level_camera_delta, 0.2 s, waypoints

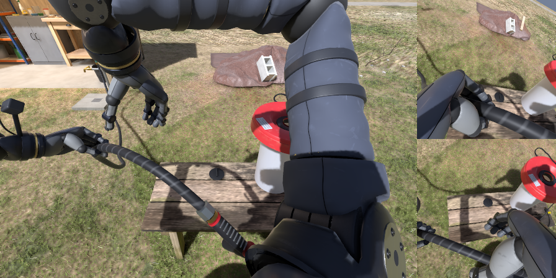R -160 201 309, -42 91 -8, 52 31 79, 72, tips 15 3 124, 21 91 126, 4 90 125, -12 91 121, -27 92 108. L -291 339 379, 84 54 7, 17 -14 -98, 2, tips 1 -32 122, 21 -47 123, 3 -51 125, -11 -70 121, -21 -97 104. Head -45 39. Camera 1219, 0 63 78, 100 0 0

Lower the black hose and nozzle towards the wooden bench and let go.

R501499498500500501501t500499500i500500500m500500500r500499500l500500500 L502494498495495496498t520452476i499518490m502515492r499506499l494516505
